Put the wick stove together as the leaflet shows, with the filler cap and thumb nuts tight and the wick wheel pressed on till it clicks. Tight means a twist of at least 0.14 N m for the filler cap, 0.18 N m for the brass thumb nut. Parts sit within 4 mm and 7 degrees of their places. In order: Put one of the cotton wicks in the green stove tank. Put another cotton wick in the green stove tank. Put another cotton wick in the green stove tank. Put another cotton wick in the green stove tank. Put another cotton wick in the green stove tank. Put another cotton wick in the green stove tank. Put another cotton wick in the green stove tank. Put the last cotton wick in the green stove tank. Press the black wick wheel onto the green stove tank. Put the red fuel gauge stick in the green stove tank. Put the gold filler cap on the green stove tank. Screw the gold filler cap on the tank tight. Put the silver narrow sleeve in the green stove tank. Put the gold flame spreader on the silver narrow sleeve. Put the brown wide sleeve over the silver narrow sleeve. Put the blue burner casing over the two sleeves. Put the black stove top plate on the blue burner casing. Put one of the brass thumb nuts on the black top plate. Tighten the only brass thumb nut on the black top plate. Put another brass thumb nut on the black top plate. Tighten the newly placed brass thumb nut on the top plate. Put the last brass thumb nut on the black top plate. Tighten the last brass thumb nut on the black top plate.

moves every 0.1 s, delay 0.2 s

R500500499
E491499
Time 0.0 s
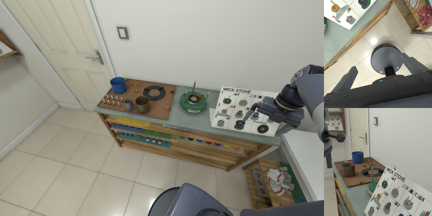C549 R606605317500600501581500441110e561527247 E536548

E467498
E434496
E402494
E378493
E368492
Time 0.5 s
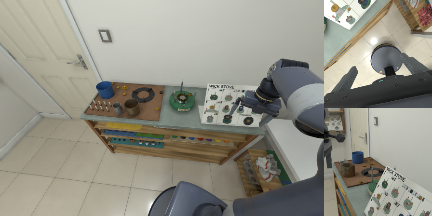C548 R590605333500600501589500455110e558528256 E527548

E374493
E393494
E427496
hold
hold
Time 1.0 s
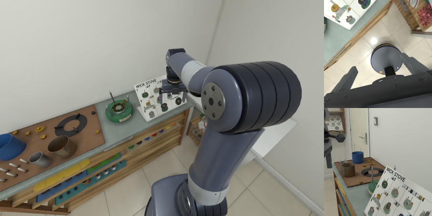C546 R509606364500600501598500519110e530528284 E489546

hold
hold
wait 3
B501502501
B504508506
B508517513
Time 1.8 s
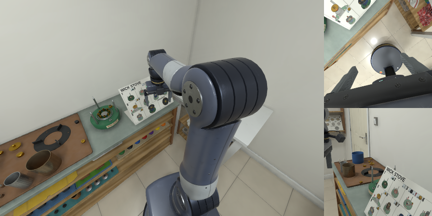C546 R497606364499600501596500527110e525529286 E484545

B513527519
B517535524
B520543530
B522550535
B524554538
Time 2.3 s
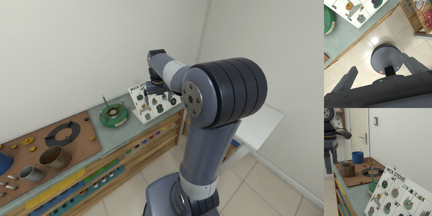C546 R497606364499600501596501527110e524529286 E484545

B526557540
B528561543
B528562544
B528562544
B527561542
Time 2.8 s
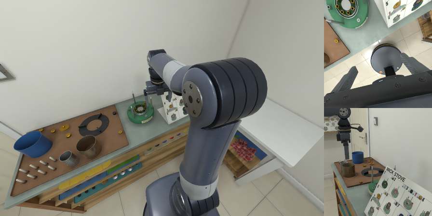C546 R497606364499600501596500527110e520529287 E484545

B525556539
R501499499 B523551536
B520544532
B518538527
B514529520
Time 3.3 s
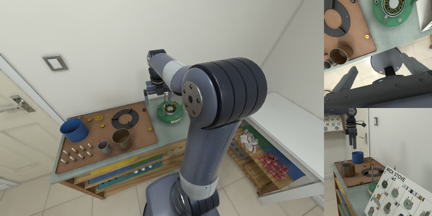C546 R497606364500600500596500527110e525529286 E484545

B510521515
B505511508
hold
hold
hold
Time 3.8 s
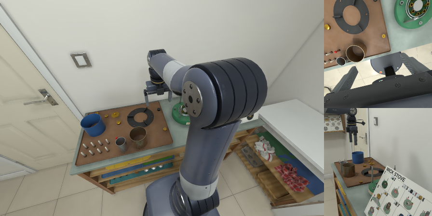C546 R497606364500600501596500527110e525528286 E484545

hold
hold
hold
R495491499500501500460
R488483497500501500460
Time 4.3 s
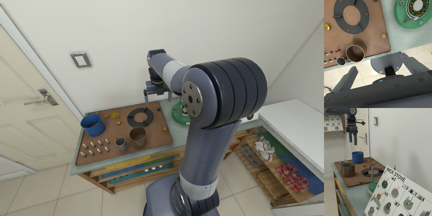C546 R497606364499600501596500527110e525529286 E484545

R476481495500503500460
R465483494500505500460
R457487493500506500460
R454490492500506500460
R453492491500507500460
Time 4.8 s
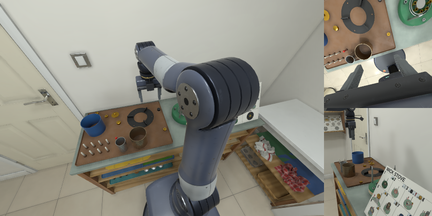C546 R482598362500600501598500521072e521529287 E484545

R453495491500507500460
R452496492500507501467
R452497492500507501500
R452499491500507501500
R455502492500506500500
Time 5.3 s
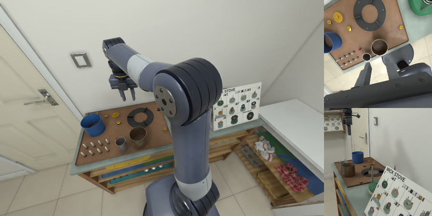C546 R455595357500600500600500508027e510532293 E484545

R462506493500504500500
R471509495500503501500
R485506497
R496502499
hold
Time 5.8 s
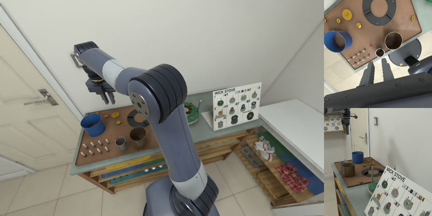C546 R437598354500600500600500500021e500537297 E484545

hold
hold
hold
R503498499
hold
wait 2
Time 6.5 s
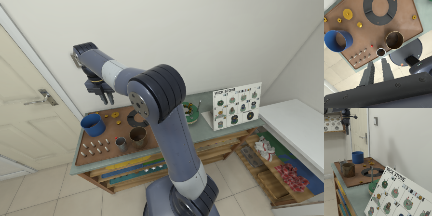C546 R437598354500600500600500500021e500537297 E484545

R498505497500499500500
R495513493
R492526490500497500500
R490536488500495500500
R490542488500494500500
R490545488500493500500
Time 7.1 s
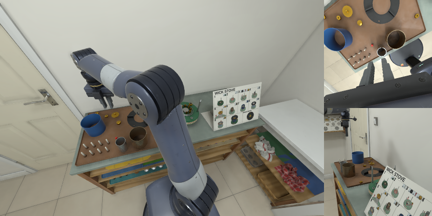C546 R434606351500600500600500504021e497538296 E484545

R491547489500492501500
R491547489500492501500
R492546490500493500500
R492547491500493500500
R494547493500493500500
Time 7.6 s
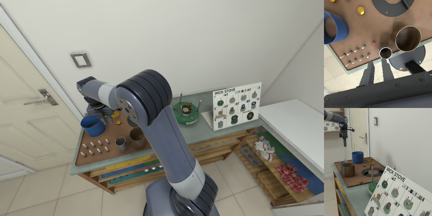C546 R428629345500600500599500516021e492541297 E484545

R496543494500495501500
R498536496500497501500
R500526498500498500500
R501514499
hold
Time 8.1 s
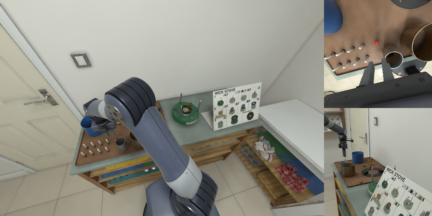C546 R425655342500600500597500526021e482549302 E484545

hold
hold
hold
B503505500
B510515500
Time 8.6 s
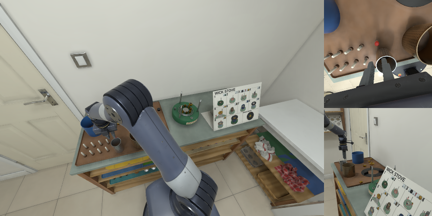C546 R425657341500600500596500527021e482549302 E484545

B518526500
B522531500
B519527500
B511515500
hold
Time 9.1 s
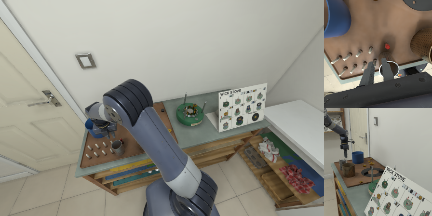C546 R425657341501600500596500527021e481549303 E484545

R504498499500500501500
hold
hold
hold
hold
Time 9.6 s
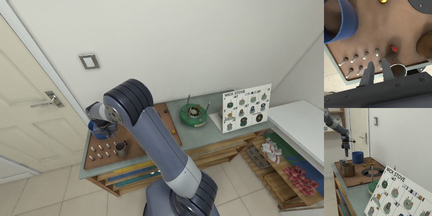C545 R425657342500600500596500527021e482549302 E484545

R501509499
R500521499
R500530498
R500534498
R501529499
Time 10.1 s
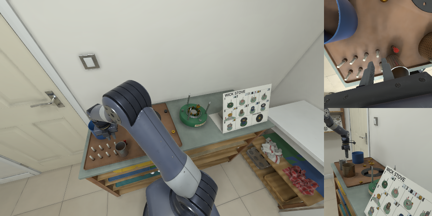C546 R425663341500600500596500527021e479553304 E484545

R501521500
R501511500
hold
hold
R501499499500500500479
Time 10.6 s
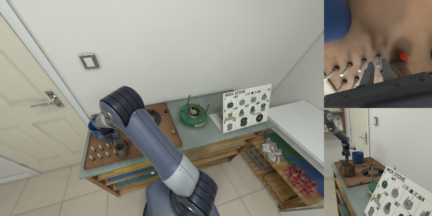C546 R425675341500600500596500527021e475557307 E484545

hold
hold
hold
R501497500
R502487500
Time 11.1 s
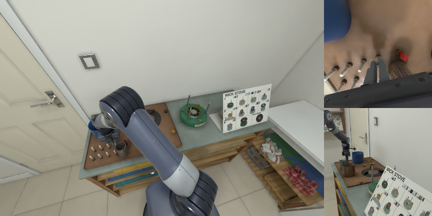C546 R425675341500600500596500527008e475557307 E484545

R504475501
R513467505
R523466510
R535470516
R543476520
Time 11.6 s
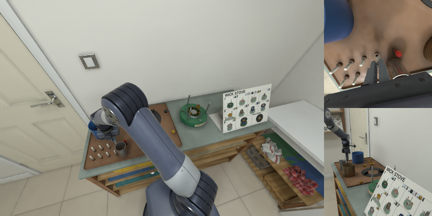C546 R427666342500600500596500527008e479552305 E484545

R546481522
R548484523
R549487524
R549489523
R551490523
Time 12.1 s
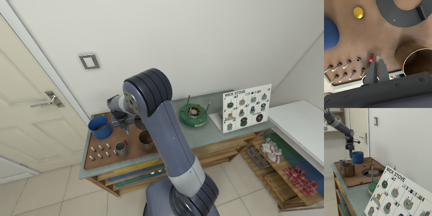C546 R449654353500600500596500527008e495543305 E484545

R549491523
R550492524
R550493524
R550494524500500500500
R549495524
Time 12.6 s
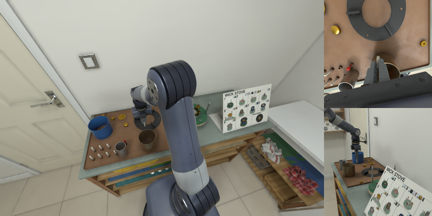C546 R475649366500600500596500527008e509539308 E484545

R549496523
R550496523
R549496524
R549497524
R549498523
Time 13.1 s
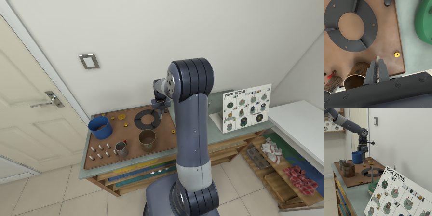C546 R502647379500600500596501527008e520539313 E484545

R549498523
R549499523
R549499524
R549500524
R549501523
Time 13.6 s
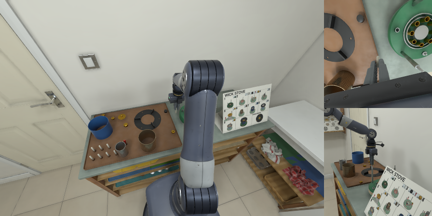C546 R529646393500600500596500527008e530543320 E484545

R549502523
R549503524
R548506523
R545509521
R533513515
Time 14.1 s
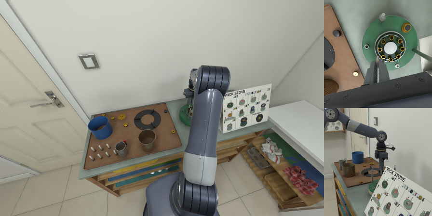C546 R558647408500600500596500527008e545555333 E484545

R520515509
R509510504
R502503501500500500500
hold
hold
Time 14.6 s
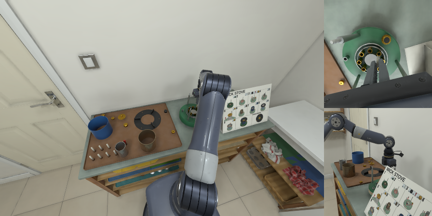C546 R571653414500600500596500527008e550563338 E484545

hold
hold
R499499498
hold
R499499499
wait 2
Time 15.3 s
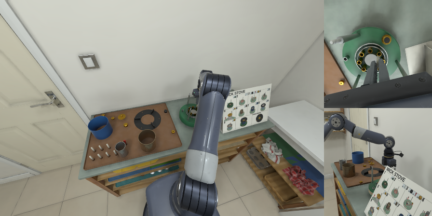C546 R570653414500600500596500527008e550563338 E484545

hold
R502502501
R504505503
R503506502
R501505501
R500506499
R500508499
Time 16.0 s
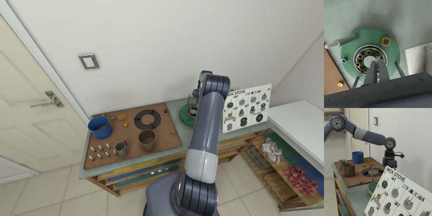C546 R571655415500600499596500527008e551565339 E484545

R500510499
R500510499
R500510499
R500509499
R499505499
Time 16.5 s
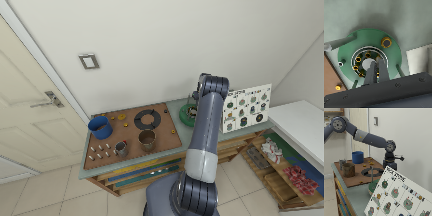C546 R572660415500600500596500527008e551566340 E484545

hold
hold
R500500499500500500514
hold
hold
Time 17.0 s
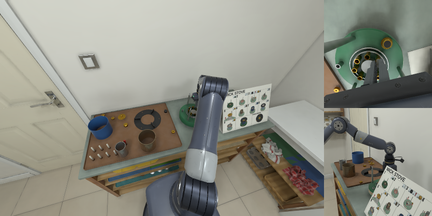C546 R571662415500600500596500527008e551567341 E484545

hold
R499492499
R499482499
R491477494501502500500
R477479485500505500500
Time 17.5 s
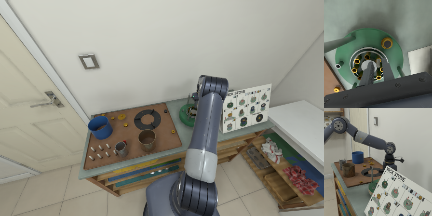C546 R571661415500600500596500527022e551566340 E484545

R464484478500508500500
R457488473500511500500
R455492471500513500500
R454494471500514500500
R453495471500514500500
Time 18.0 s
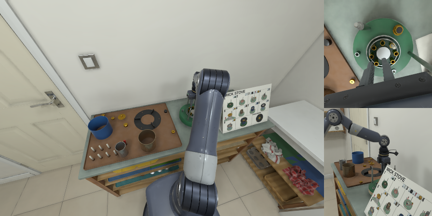C546 R557652406500600500599500515022e543555332 E484545

R454495471500514501500
R454496471500515501500
R455497471500515500500
R454498471500516500500
R454499471500516501500
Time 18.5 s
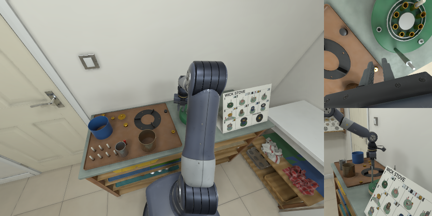C546 R530650389500600501599500485022e529542318 E484545

R454499472499516501500
R454499472500516500500
R454499471500517500500
R454499471500517501500
R454500472500517501500
